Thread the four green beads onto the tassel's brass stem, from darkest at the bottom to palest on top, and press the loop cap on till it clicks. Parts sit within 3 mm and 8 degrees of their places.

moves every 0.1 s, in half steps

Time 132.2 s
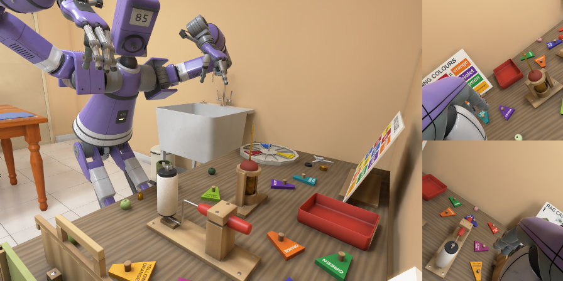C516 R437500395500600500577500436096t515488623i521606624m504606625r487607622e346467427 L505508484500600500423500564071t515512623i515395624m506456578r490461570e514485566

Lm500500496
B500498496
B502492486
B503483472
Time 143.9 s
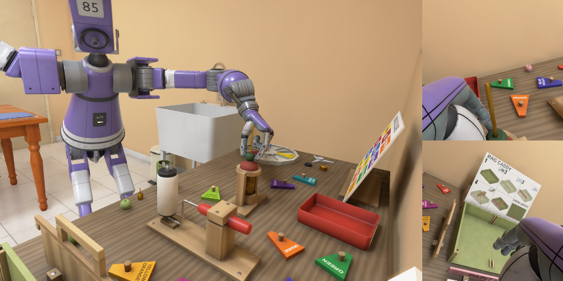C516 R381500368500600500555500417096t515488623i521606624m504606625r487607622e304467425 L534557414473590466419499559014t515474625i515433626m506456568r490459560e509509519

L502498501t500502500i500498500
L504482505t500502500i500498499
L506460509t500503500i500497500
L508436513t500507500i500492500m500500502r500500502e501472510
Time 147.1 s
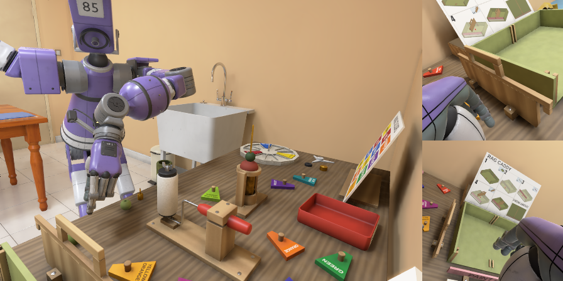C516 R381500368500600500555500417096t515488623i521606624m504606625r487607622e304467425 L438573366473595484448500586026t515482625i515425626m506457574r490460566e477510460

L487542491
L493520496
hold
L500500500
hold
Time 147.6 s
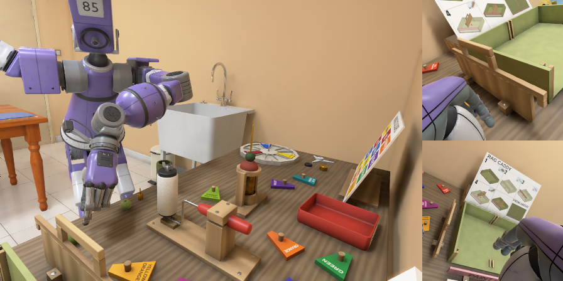C516 R381500368500600500555500417096t515488623i521606624m504606625r487607622e304467425 L437577366473595484448500586026t515482625i515425626m506457574r490460566e475514458

L500502500
L492516497
L485534497
L480550494
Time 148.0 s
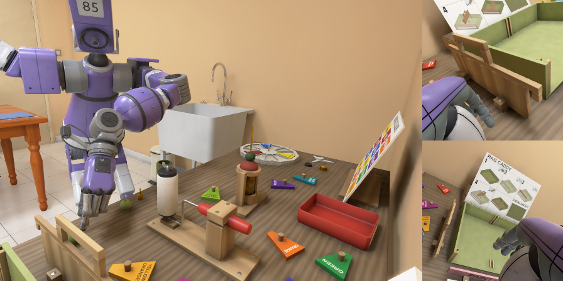C516 R381500368500600500555500417096t515488623i521606624m504606625r487607622e304467425 L435582365473595484448500586026t515482625i515425626m506457574r490460566e473516457

L477556492
L479548491
L487534494e479516488
L495520497
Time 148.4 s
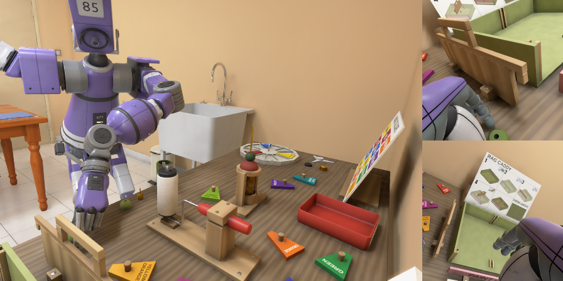C516 R381500368500600500555500417096t515488623i521606624m504606625r487607622e304467425 L432591363473595484448500586026t515482625i515425626m506457574r490460566e468522455

L497506498
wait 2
Lt500496500i500503500
Lt500494500i500506500
Lt500494500
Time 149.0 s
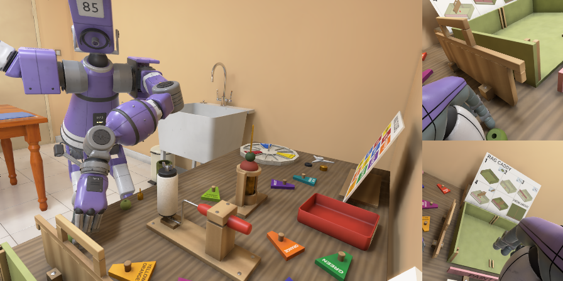C516 R381500368500600500555500417096t515488623i521606624m504606625r487607622e304467425 L431591363473595484448500586022t515479625i515427626m506457574r490460566e468523455

Lt500494500i500506500
Lt500494500i500506500
Lt500494500i500506500
Lt500498499i500502499
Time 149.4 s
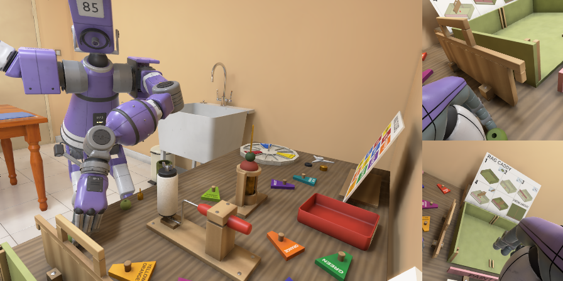C516 R381500368500600500555500417096t515488623i521606624m504606625r487607622e304467425 L431591363473595484448500586014t515474625i515433626m507457574r490460566e468523455

Lt501495498i501505498m500500499r500500499
L503498499m500500497r500500497
L510484499t500494499
L521466497t500495499m500500497r500500497
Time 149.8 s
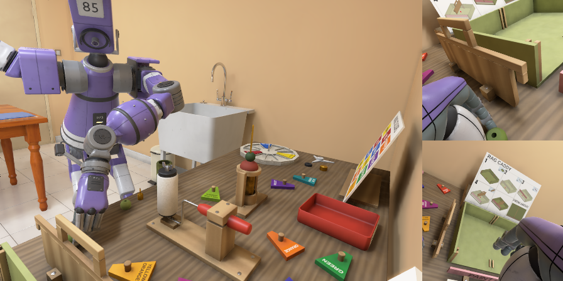C516 R381500368500600500555500417096t515488623i521606624m504606625r487607622e304467425 L432590363473595484448500585013t515473624i515434625m507457571r490460563e468522455

L541446496500498500500
L558432495
L574420494500498500500m500500498r500499499e537452520
L577418493500498500500e533450519
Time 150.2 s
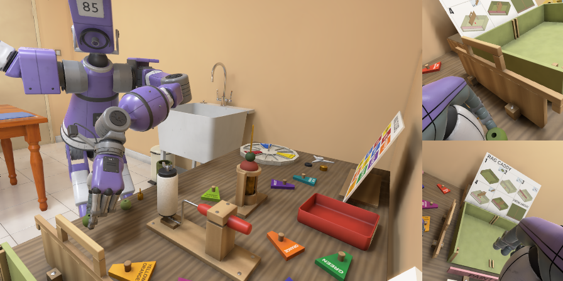C516 R381500368500600500555500417096t515488623i521606624m504606625r487607622e304467425 L444577362474595483447500585013t515473624i515433625m507457569r490459562e475514458

L578418494500496500500
L580418498
L582420504502496501500
L582424511
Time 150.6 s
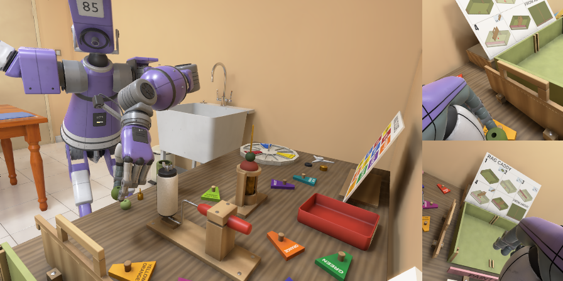C516 R381500368500600500555500417096t515488623i521606624m504606625r487607622e303467425 L460560362474595483445500584013t515473624i515433625m507457568r490459561e481506463

L588426520500496500500
L588432530e538466540
L584440539500498500500
L584444546500496500500
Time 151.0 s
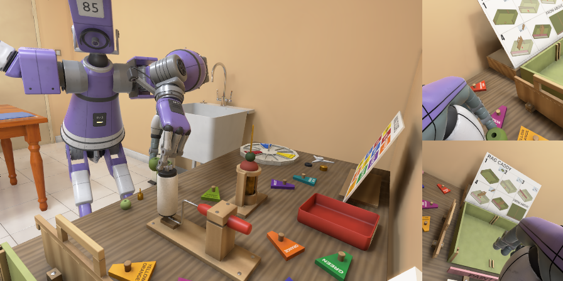C516 R381500368500600500555500417096t515488623i521606624m504606625r487607622e304467425 L479545368474595482443500582013t515473624i515433625m507457568r490459561e489500472

L583452555
L583456563500498500500e542480564
L583460567500498500500
L582462569501496498500
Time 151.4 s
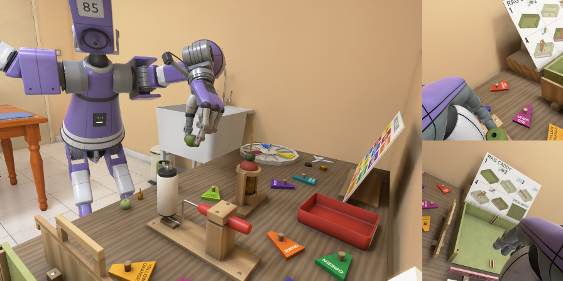C516 R381500368500600500555500417096t515488623i521606624m504606625r487607622e304468425 L496535381475595481441501581013t515473624i515433625m507457568r490459561e498496485

L582462569
L582462569502498501500
L582462569502498501500e520490557
L583464570502496501500e517492554
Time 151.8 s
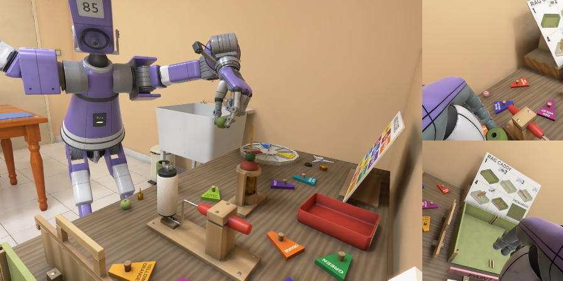C516 R381500368500600500555500417096t515488623i521606624m504606625r487607622e304467425 L513528396475595481440500580013t515473624i515433625m507457568r490459561e504495498

L585470571500496500500e515494553
L585484571
L581498566500498500500
L573512560500496500500
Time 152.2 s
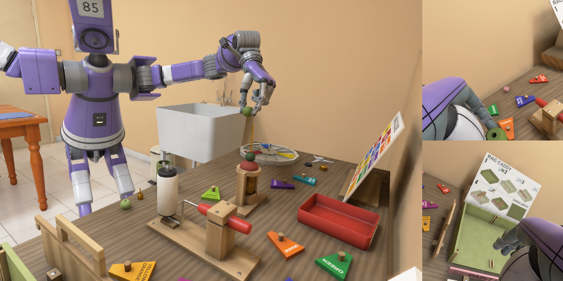C516 R381500369500600500555500417096t515488623i521606624m504606625r487607622e304467425 L531523410476595480438500579013t515473624i515433625m507457568r490459561e507496509

L557516548
L537514532
L516508513
L505504503
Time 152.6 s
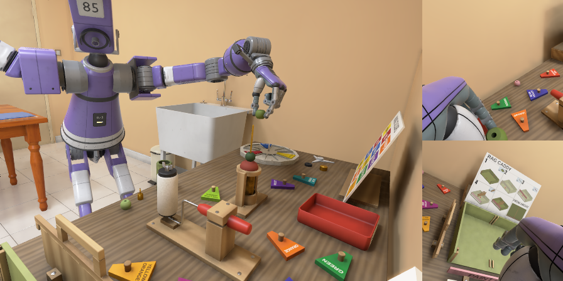C516 R381500368500600500555500417096t515488623i521606624m504606625r487607622e304467425 L539526418476595480437500578013t515473624i515433625m507457568r490459561e508499514

hold
hold
L487504491503500499500
L476508482
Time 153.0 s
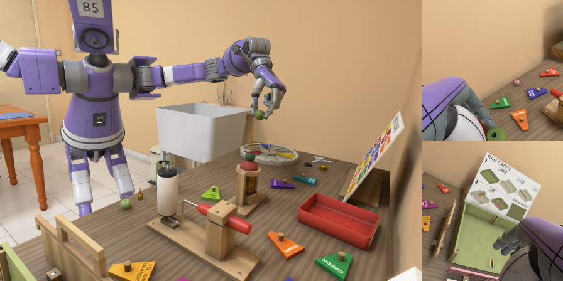C516 R381500369500600500555500417096t515488623i521606624m504606625r487607622e304467425 L538527417476595481437500578013t515473624i515433625m507457568r490459561e508499513

L471512478503498499500
L479518484
L487520491
L497520498e501500503
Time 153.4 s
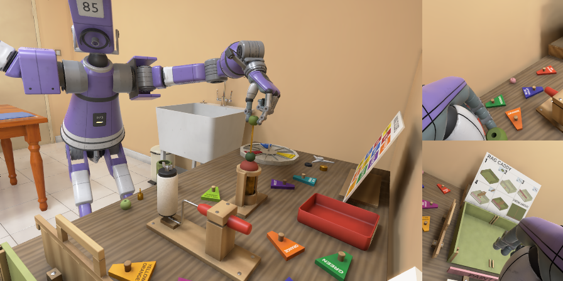C516 R381500368500600500555500417096t515488623i521606624m504606625r487607622e304467425 L534530414477595482436499577013t515473624i515433625m507457568r490459561e508499512

L500524500
L500532500
L500548500
L502556501
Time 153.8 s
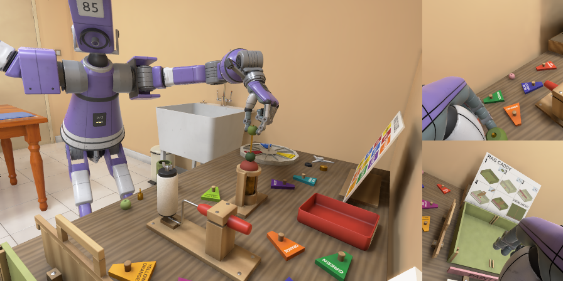C516 R381500368500600500555500417096t515488623i521606624m504606625r487607622e304467425 L534538414476595482436499577013t515473624i515433625m507457568r490459561e508501513

L500558500
L500558500
L500548500
L500534500
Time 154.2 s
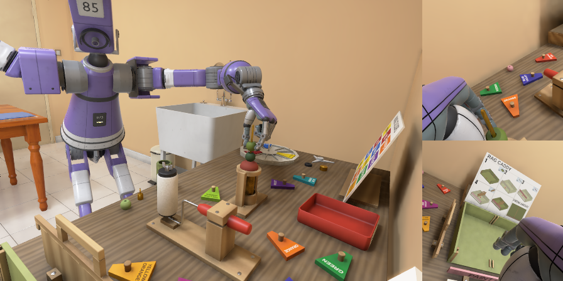C516 R381500368500600500555500417096t515488623i521606624m504606625r487607622e304467425 L534549414476595482436499577013t515473624i515433625m507457568r490459561e509506514

L500516500
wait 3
Lt500498500i500502500
L501500503t500501500i500501500
Li500499500
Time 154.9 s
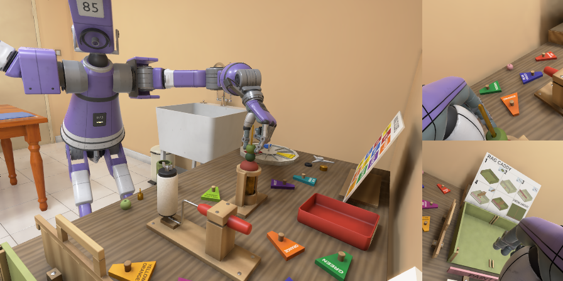C516 R381500368500600500555500417096t515488623i521606624m504606625r487607622e304467425 L534551414476595482436499577014t515474625i515433625m507457568r490459561e509507514

L502498501t500502500i500498500
L505482503t500502500i500497500
L510460507t500503500i500497500e499480502
Re500496500 L516434513t500507500i500494500m500500503r500501502e498470503
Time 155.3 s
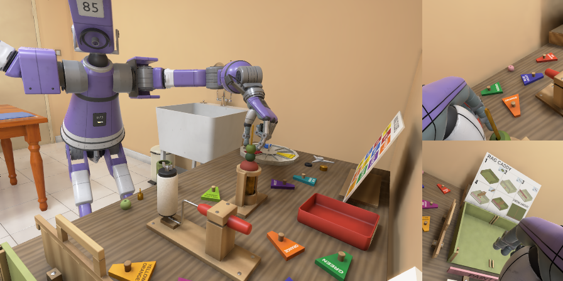C516 R381500368500600500555500417096t515488623i521606624m504606625r487607622e303467425 L535547415476595482436499577018t515476624i515430625m507457568r490459561e509505514

L518414517t500506500m500500504r500501503e497466501
L507410519m500500505r500501504e497468505
L487412516e497466505
L447444508r500500502
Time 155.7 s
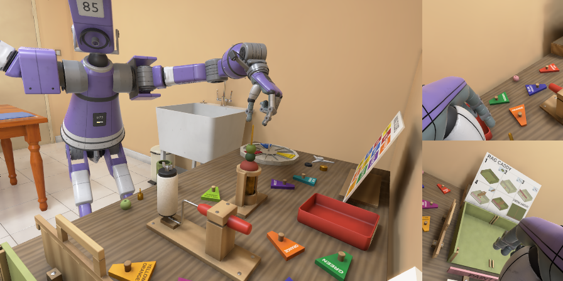C516 R381500368500600500555500417096t515488623i521606624m504606625r487607622e304467426 L536529418476595481436499577026t515482624i515425625m507457573r490460565e508498516

L411482501
L392506496500502500500
L392514493
L390520492e499496504
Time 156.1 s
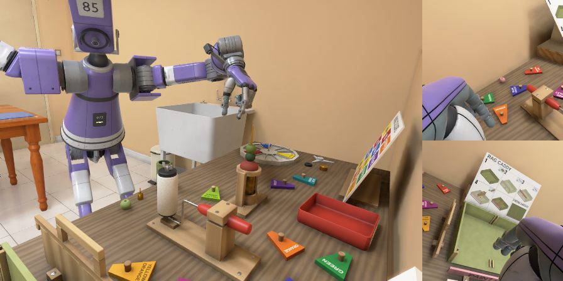C516 R381500368500600500555500417096t515488623i521606624m504606625r487607622e304467426 L516527418477595481437500577026t515482624i515425625m507457574r490460566e508497520

L388522491m500500501e498490496
L390524492499502502500
L391528490
L397538489
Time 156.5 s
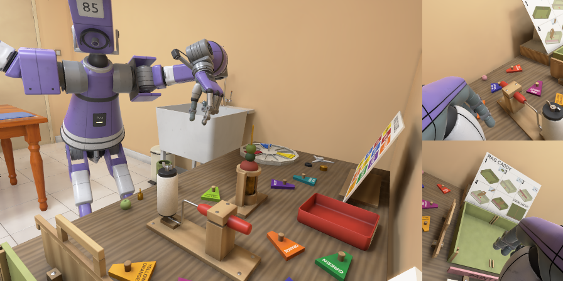C516 R381500368500600500555500417096t515488623i521606624m504606625r487607622e304467426 L492533416476595481437500578026t515482624i515425625m507457574r490460566e508496517

L401546487
L405558485e492504447
L410564481e492506444
L421574478
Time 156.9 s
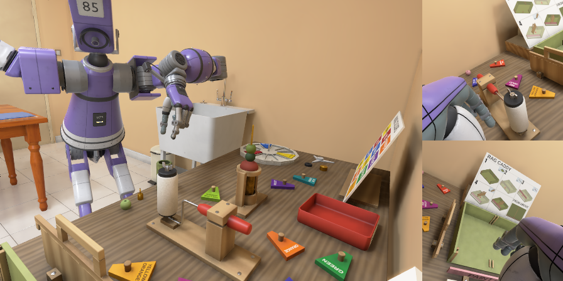C516 R381500368500600500555500417096t515488623i521606624m504606625r487607622e304467426 L473544412476595481437500578026t515482624i515425625m507457574r490460566e506497507

L428582478
L438588478
L445594475e480546436
L457590474e481546446
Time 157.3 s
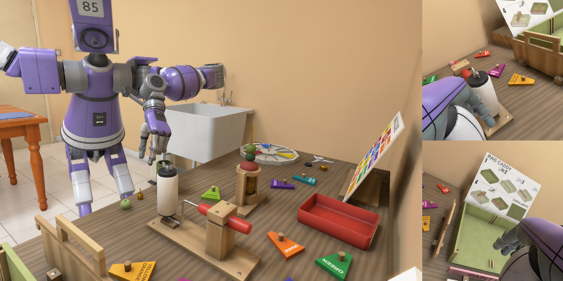C516 R381500368500600500555500417096t515488623i521606624m504606625r487607622e304467426 L459562407476595481437500578026t515482624i515425625m507457574r490460566e503506493

L465586477e479548452
L475568483e485540468
L483544489e491528482
L493520496e496512492
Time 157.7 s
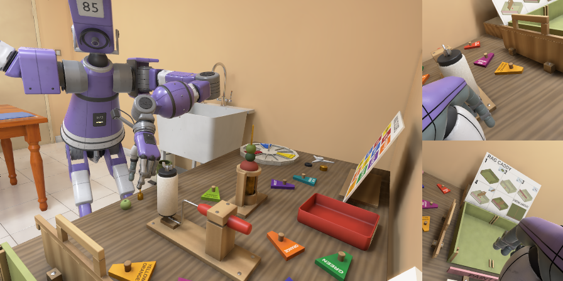C516 R381500368500600500555500417096t515488623i521606624m504606625r487607622e304467426 L453577403476595481437500578026t515482624i515425625m507457574r490460566e500514486

hold
hold
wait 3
L499498497
hold
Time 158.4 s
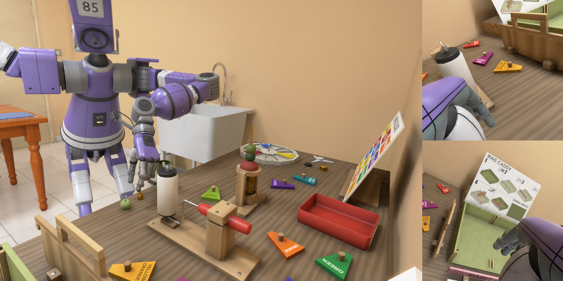C516 R381500368500600500555500417096t515488623i521606624m504606625r487607622e304467426 L453577403476595481437500578026t515482624i515425625m507457574r490460566e500514485

hold
hold
L494516498
L486536496
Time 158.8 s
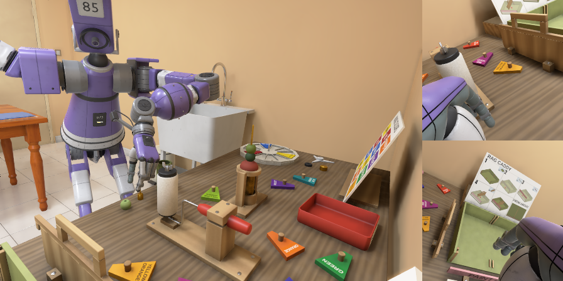C516 R381500369500600500555500417096t515488623i521606624m504606625r487607622e304467426 L453578403476595481437500578026t515482624i515425625m507457574r490460566e499515485

L481552489
L480556487
L482552488e483530479
L487536491e487518484
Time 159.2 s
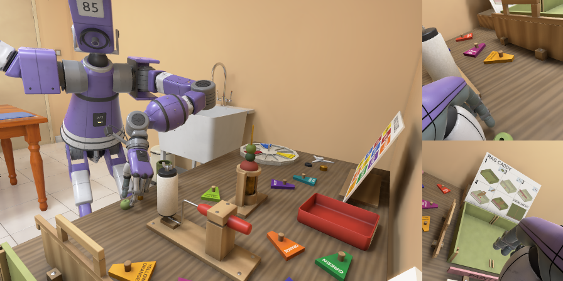C516 R381500368500600500555500417096t515488623i521606624m504606625r487607622e304467426 L449589400476595481437499578026t515482624i515425625m507457574r490460566e496522480

L493520496
hold
hold
hold
Lt500495500i500505500
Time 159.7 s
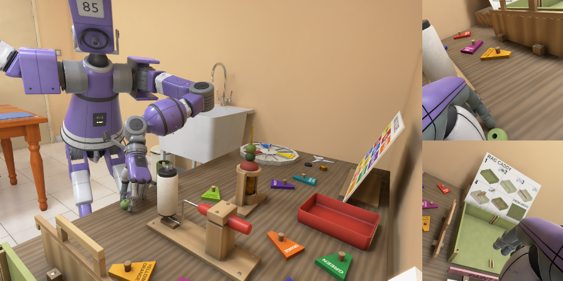C516 R381500368500600500555500417096t515488623i521606624m504606625r487607622e304467426 L448592400476595481437500578026t515482624i515425625m507457574r490460566e495523479

hold
Lt500495500i500505500
Lt500495500i500505500
Lt500496500i500505500
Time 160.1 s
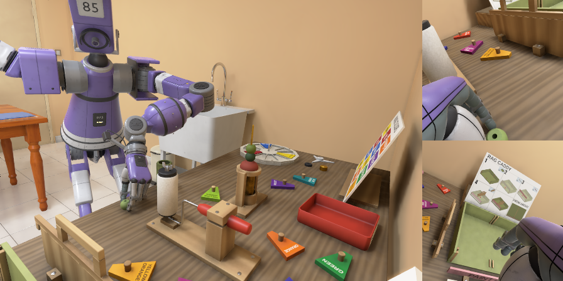C516 R381500368500600500555500417096t515488623i521606624m504606625r487607622e304467426 L448591400476595481437500578017t515476625i515431625m507457574r490460566e495523479

Lt500496500i500505500
Lt500498500i499500500
Lt500496499i500504499m500500499r500500499
L503490499m500500497r500500497
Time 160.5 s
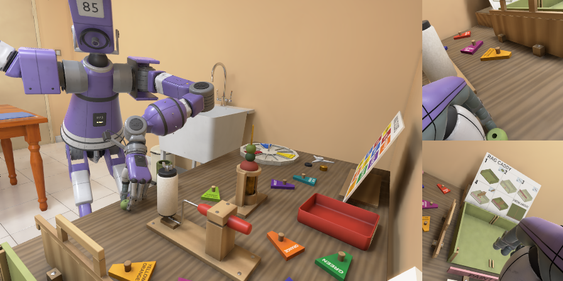C516 R381500368500600500555500417096t515488623i521606624m504606625r487607622e304467426 L448591400476595481437500578014t515474625i515433626m507457574r490460566e495523479

L507474497t500495499i501506499
L517450497m500500497r500500497
L529430496m500500497r500499498e518454519
L547418498r500499498e523442530
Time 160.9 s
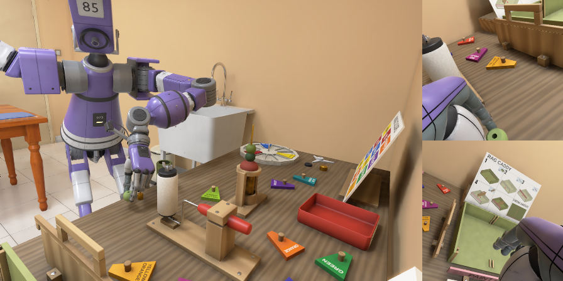C516 R381500368500600500555500417096t515488623i521606624m504606625r487607622e304467426 L451582399476595481437500578014t515474625i515434626m507456570r490460562e497518482

L563418503m500500498e529446546
L574426511e530452556
L584430515e528454562
L587430517e526462565
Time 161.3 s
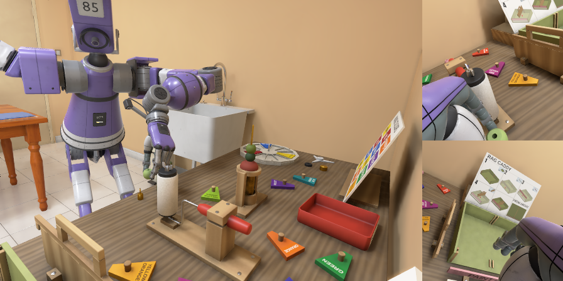C516 R381500368500600500555500417096t515488623i521606624m504606625r487607622e303467426 L466566401476595481437500578014t515474625i515434626m507456569r490459561e503507493

L586434519e521470562
L588432520e518472560
L586432519e511472555
L584434518e508476549
